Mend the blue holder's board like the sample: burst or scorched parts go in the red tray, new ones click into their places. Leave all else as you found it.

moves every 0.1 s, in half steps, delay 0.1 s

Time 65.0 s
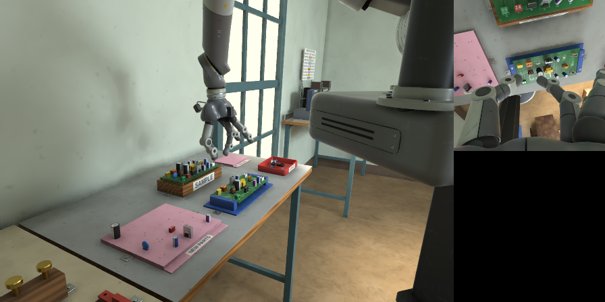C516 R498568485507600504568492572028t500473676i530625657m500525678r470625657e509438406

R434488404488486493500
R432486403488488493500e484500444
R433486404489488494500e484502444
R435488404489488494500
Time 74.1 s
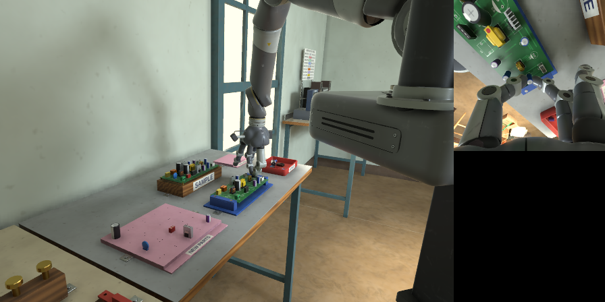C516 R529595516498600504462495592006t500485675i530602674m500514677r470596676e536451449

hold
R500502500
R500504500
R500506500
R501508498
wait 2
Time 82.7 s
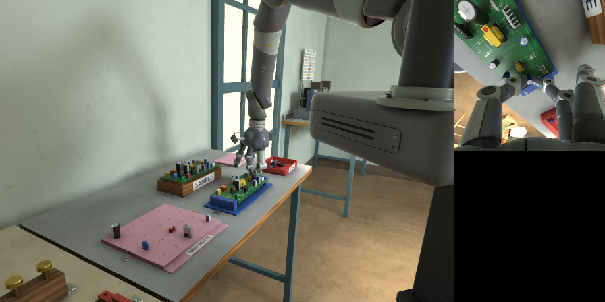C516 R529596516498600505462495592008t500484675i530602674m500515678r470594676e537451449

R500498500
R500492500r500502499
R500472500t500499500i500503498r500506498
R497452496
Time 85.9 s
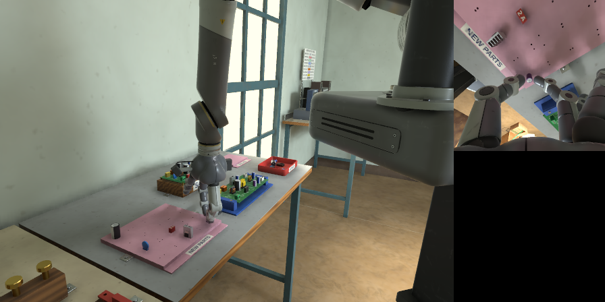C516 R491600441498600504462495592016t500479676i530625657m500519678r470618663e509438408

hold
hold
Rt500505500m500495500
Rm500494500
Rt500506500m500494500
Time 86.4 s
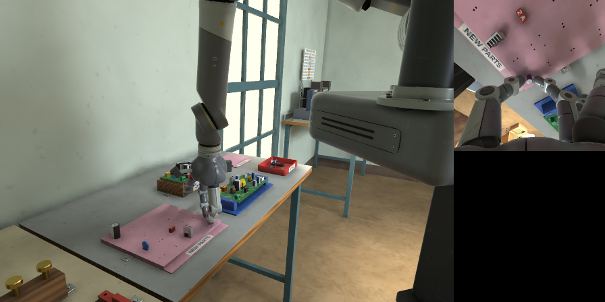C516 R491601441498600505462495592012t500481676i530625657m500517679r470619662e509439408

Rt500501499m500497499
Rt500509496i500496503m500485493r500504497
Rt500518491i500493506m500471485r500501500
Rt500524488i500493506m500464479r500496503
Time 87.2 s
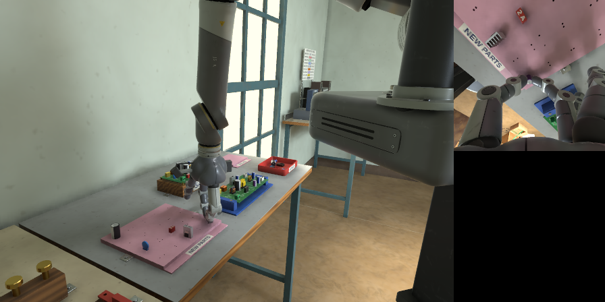C516 R491601441498600505462495592006t500484675i530613666m500514678r470610669e509439408

Ri500492505
Ri500492505r500503498
Ri500492505
hold
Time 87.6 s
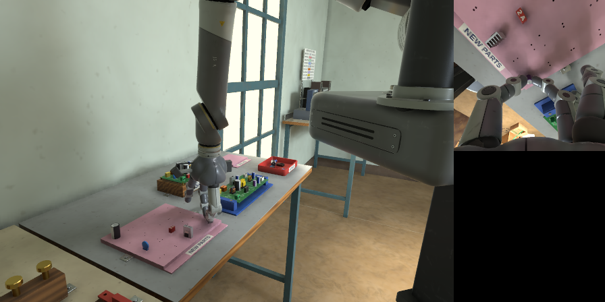C516 R491601441498600505462495592006t500484675i530604672m500514678r470604673e509439408

R500498500
R500494500
R502484501
R502466501
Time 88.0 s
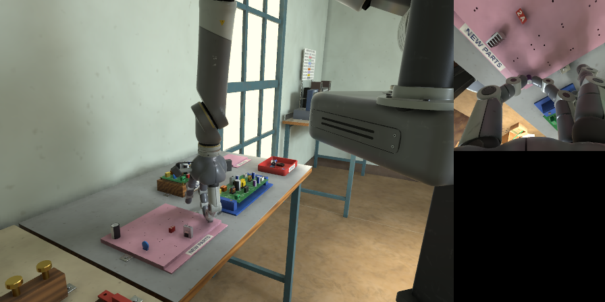C516 R491600441498600505462495592006t500484675i530599675m500514678r470605672e509439408

R501448503
R505438516
R515440540
R526458570
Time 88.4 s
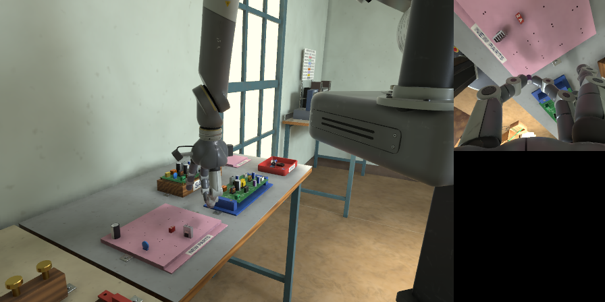C516 R492588444498600505462495592006t500484675i530599675m500514678r470605672e512431404

R534480597
R540492612500500500500
R542494613
R541494610502500501500
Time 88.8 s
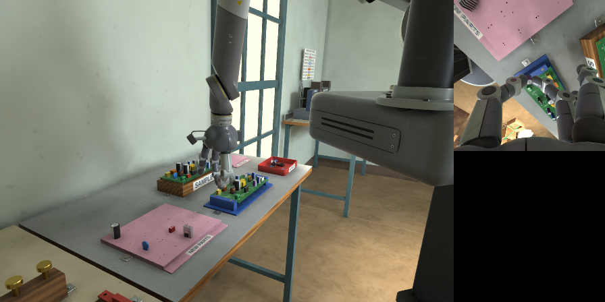C516 R499584465498600505462495592006t500484675i530599675m500514678r470605672e518429413

R541494610e521522554
R540494612
R540496612502500501500
R541496610
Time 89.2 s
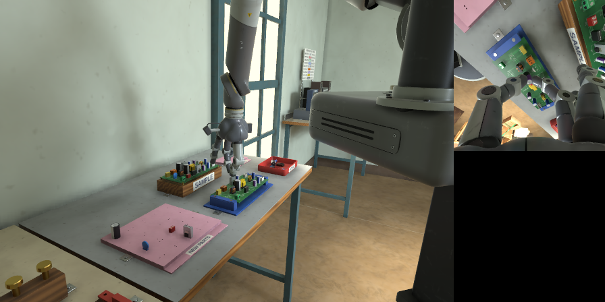C516 R508583490497600505462494592006t500484675i530599675m500514678r470605672e524434426

R539500605
R532516585
R522532561
R510540532
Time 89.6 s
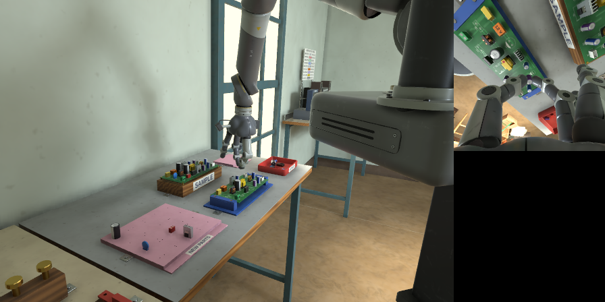C516 R516584509497600505462494592006t500485675i530599675m500514678r470605672e530442439

R503540511
R502536501
R500530500
R498516499502500501500
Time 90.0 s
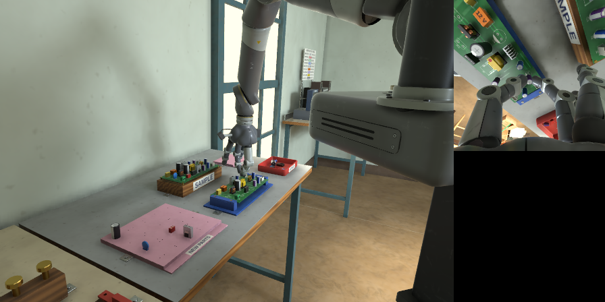C516 R518593513497600505462494592006t500485675i530599675m500514678r470605672e530450444

hold
hold
hold
hold
R502502501
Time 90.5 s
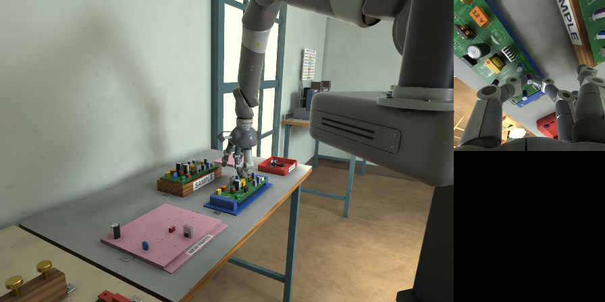C516 R517595513497600506462493592006t500485675i530599675m500514678r470605672e530451445

R503504499
R501506498
R500506500
R500506500
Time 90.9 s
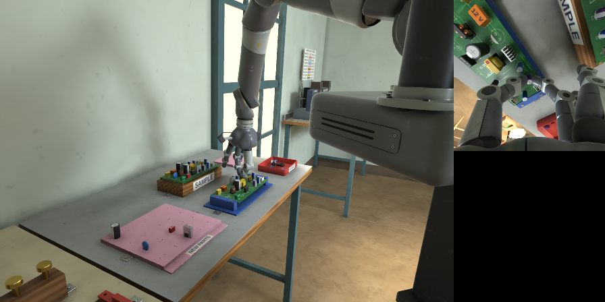C516 R518595513497600506462493592006t500485675i530599675m500514678r470605672e530452445

hold
hold
hold
R500500500
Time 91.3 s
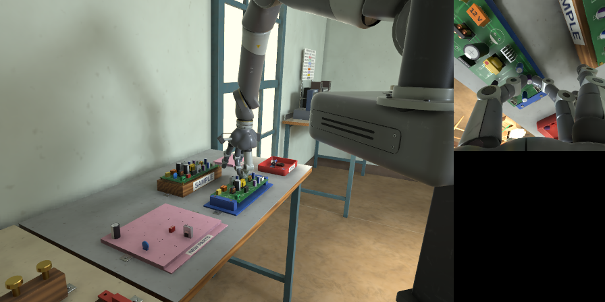C516 R518596513497600506462493592006t500485675i530599675m500514678r470605672e530452445

hold
R500502500
R500506500
R500510500
R500512500
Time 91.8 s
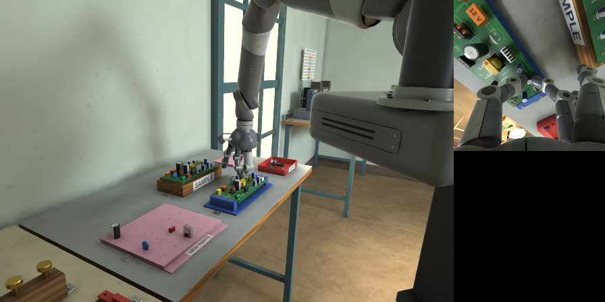C516 R518596513497600506462493592006t500485675i530599675m500514677r470605672e530453445

R500516500
R500518500
R500518500
hold
hold
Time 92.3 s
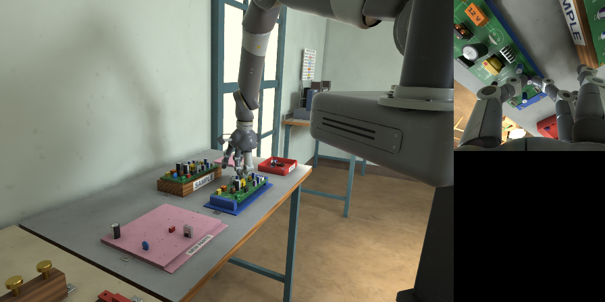C516 R517597513497600506462493592005t500485674i530599675m500514677r470605672e530453446

R500508500t500511495m500481492r500501499
R500500500t500501500m500499500r500501500
R500498500t500499500m500501500r500501500
R501498498t500498500m500502500
R500496500
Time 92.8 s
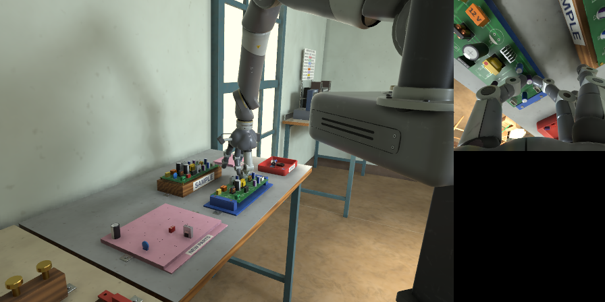C516 R517596513497600506462493592009t500483675i530599675m500515678r470605672e530453445

R500492500i500502499m500501499r500501499
R500472500r500502499
R499452497
R493440483502504501500i500507496m500501500r500508495e492452468
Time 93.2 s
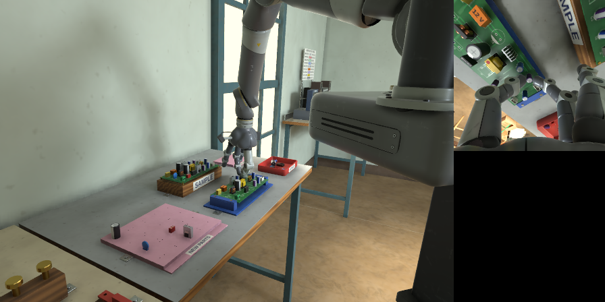C516 R518594513497600506462493592012t500482675i530600674m500517677r470603673e531450444

R486440463502508501500t500499501i500514491m500501501r500512492
R470460429503514499500t500498501i500514491r500509494
R459484401504522500500i500513491r500512491
R455498388506528501500i500511491r500510491
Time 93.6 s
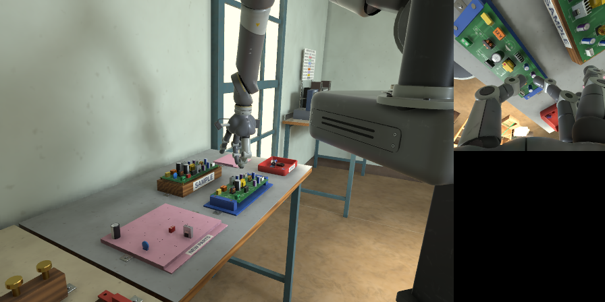C516 R514582505497600508468491594014t500481675i530612667m500518678r470613667e528439435

R454502387506532501500t500499500i500508493
R454504387507534499500t500499500r500505496
R454504387507536499500i500505496r500508493
R454502387509536500500e449496387
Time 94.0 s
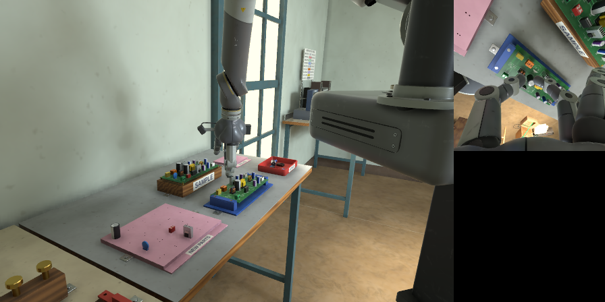C516 R504582480498599515492485599015t500480676i530619662m500518678r470618663e517432416

R454502390510536498500i500505496r500504496e459498390
R455504392508536498500e464504388
R455504392506536497500e468512386
R454504390507534495500r500504497e475516385
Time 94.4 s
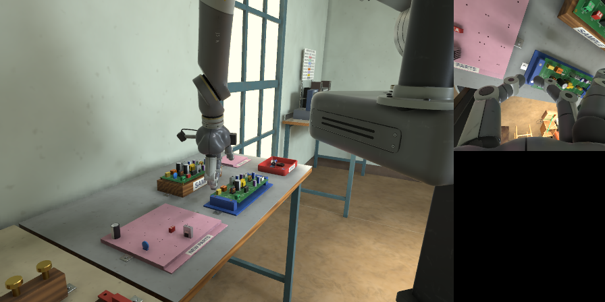C516 R493582456503598521519479596015t500480676i530624658m500518678r470623659e508431391

R454504387509532496500i500502498r500503497e482518389
R455508392506528497500r500503497e486522398
R458514401504524497500e488532403
R470530429504516497500e485542431
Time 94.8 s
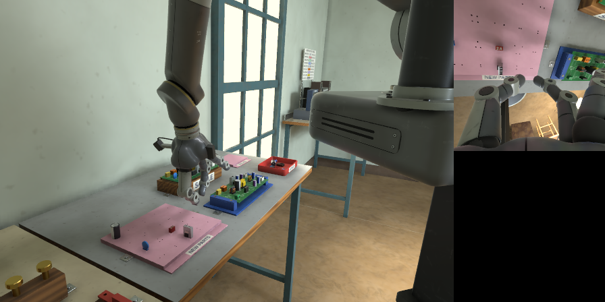C516 R484583434511596524539473588015t500480676i530623659m500518678r470624658e504435367

R482546457501508498500
R493548483500504500500
R498540495
R501522498
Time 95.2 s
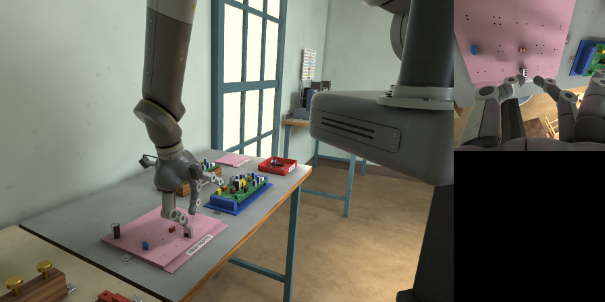C516 R479592421515596525548470582015t500480676i530623659m500518678r470624657e500444357

hold
hold
R500508500
R500514500
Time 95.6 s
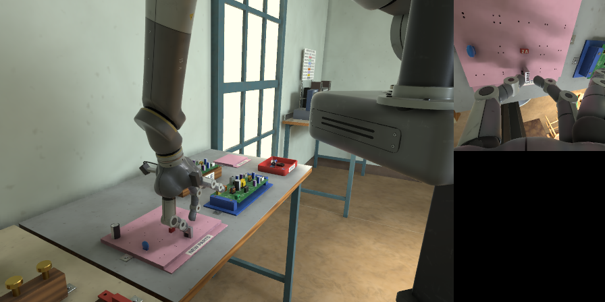C516 R479595420515596525548471583015t500480676i530623659m500518678r470624657e499446358

R500516500
R500514500
R502508501
hold
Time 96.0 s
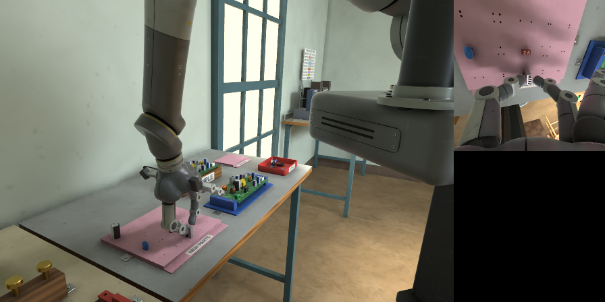C516 R479598420515596525548471583015t500480676i530623659m500518678r470624657e498449358

hold
hold
Rt500505500i500502498m500495500
hold
Rm500495500
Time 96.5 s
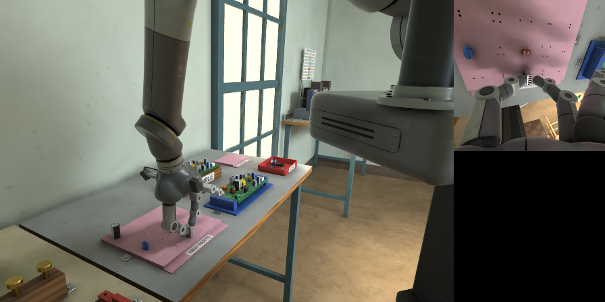C516 R479598420515596525548471583014t500480676i530623659m500517678r470624657e498449358

R500500500t500505500m500495500
Rt500504498i500502498m500492497r500499501
Rt500513494i500499501m500479490r500494505
Rt500521489i500495504m500467481r500493506
Rt500523488i500492506m500466480r500492506
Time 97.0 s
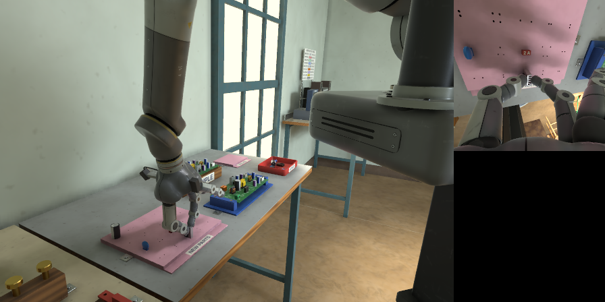C516 R479598420515596525548471583005t500484676i530621660m500513678r470623658e498449358

Ri500491507m500465480r500492506
Ri500492506r500492506
Ri500492505r500492505
Ri500495503r500492505
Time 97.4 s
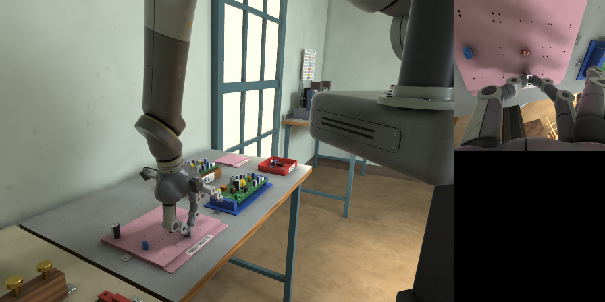C516 R479598420515596525548471583003t500485675i530612667m500512677r470613666e498449358

Ri500496503r500492505
Ri500494503r500492505
Ri500496503r500492505
Ri500501499r500493503
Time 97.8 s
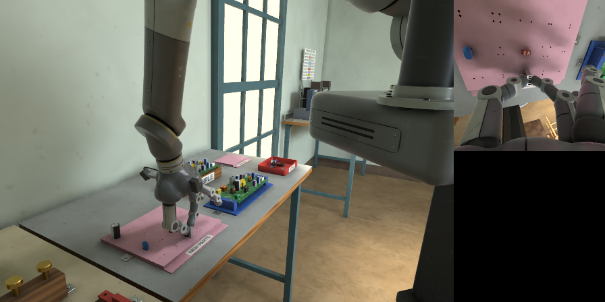C516 R479598420515596525548471583003t500485675i530607671m500512677r470604672e498449358

hold
R500496500
R500490500r500498501
R502474501
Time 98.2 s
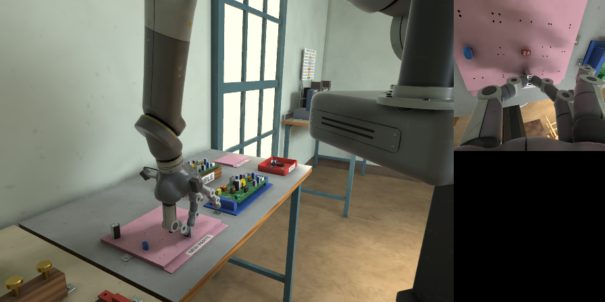C516 R479598420515596525548471583003t500485675i530603673m500512677r470596675e498448358

R502454501
R510442515500494500500
R527442539500484500500
R542456565498470499500
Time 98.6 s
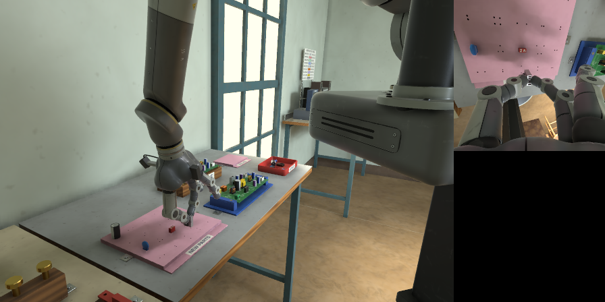C516 R479589422514596526547471584003t500485675i530603673m500512677r470595676e501441358

R553476583498456499500
R557488585497450501500
R548494571497452501500e531464603
R541494563500456500500e532474589
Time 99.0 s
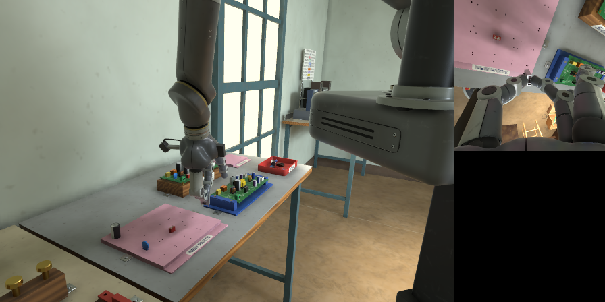C516 R490582438506596527519472594003t500485675i530603673m500512677r470595676e507429377

R538496556500458500500e538474595
R537496554497460501500
R536496555499460502500
R535494553499460502500
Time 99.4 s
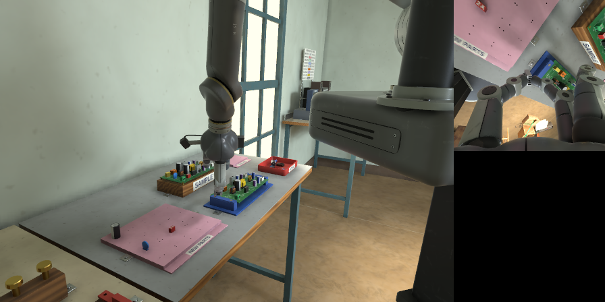C516 R497582449498596527491473596003t500485675i530603673m500512677r470595676e516423398

R535494550497460501500
R535494553497462501500
R536496555500462500500
R535496553500462500500
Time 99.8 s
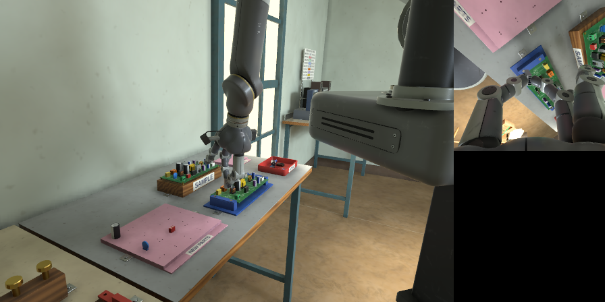C516 R505581461489596524461473588003t500485675i530603673m500512677r470595676e530420418

R534496552497462501500
R538496556497464501500
R541498560497466501500
R538498561497466501500
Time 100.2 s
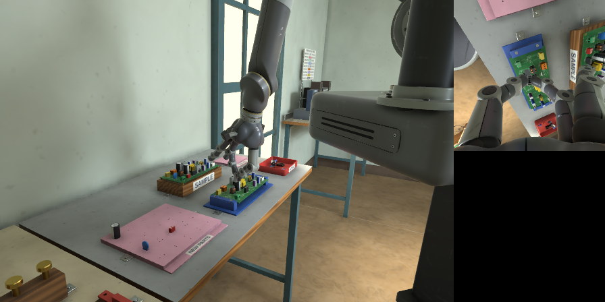C516 R513580473483597520437474573003t500485675i530603673m500512677r470595676e548420435

R539504559498468499500e592524558
R539520559500472500500e576536554
R530534545499478502500e555544550
R516542525e524540535
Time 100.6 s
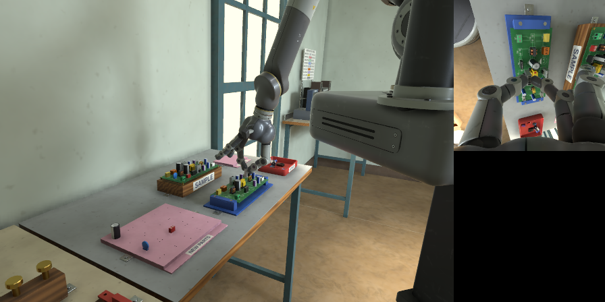C516 R522581487479597514419475553003t500485675i530603673m500512677r470595676e568426448

R505540507500498500500
R501536498
R500524500
R500512500
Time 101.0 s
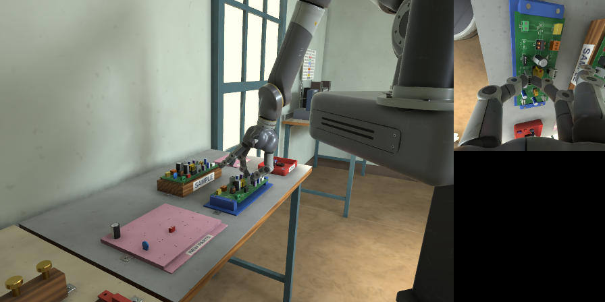C516 R524589491478597512416475549003t500485675i530603673m500512677r470595676e570433454

hold
hold
hold
hold
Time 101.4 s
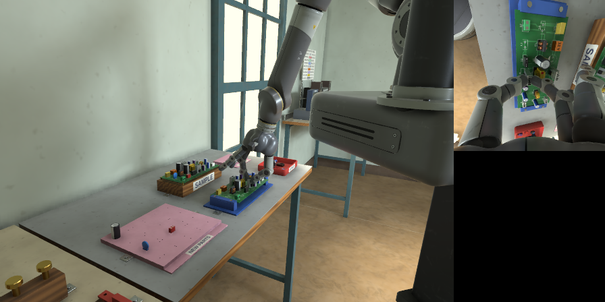C516 R524592491478597512417475549003t500485675i530603673m500512677r470595676e569435454

R501500498
hold
hold
R500504500
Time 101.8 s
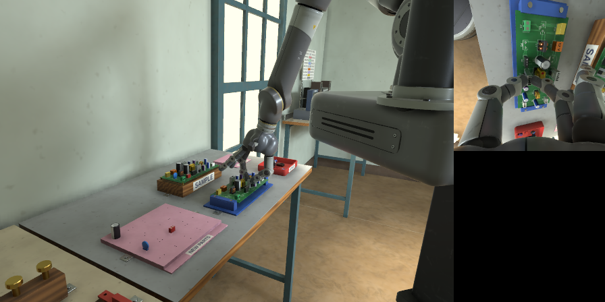C516 R524592490478597512417475549003t500485675i530603673m500512677r470595676e569435454

R500506500
R500506500
R500506500
hold
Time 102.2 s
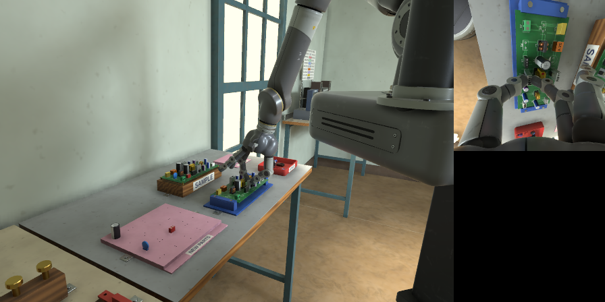C516 R524592490478597512417475549003t500486675i530603673m500512677r470595676e569435454

hold
R500502500
R502500501
R502498501
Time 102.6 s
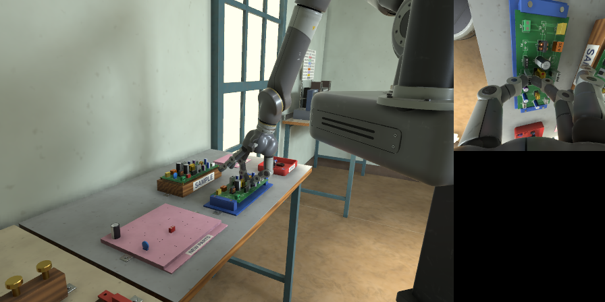C516 R524592490478597512417475549003t500486675i530603673m500512677r470595676e569435454

R502496501
hold
R500500500
R500502500
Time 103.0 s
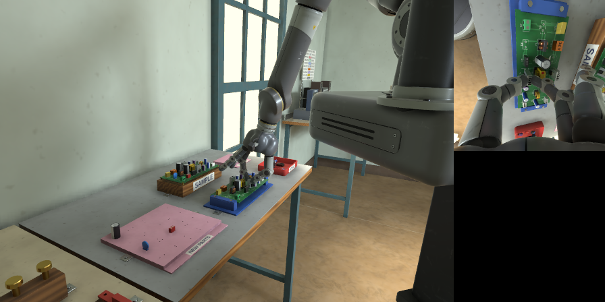C516 R525592491478597512417475549003t500486675i530603673m500512677r470595676e569435454

R500504500
R500506500
R500506500
hold
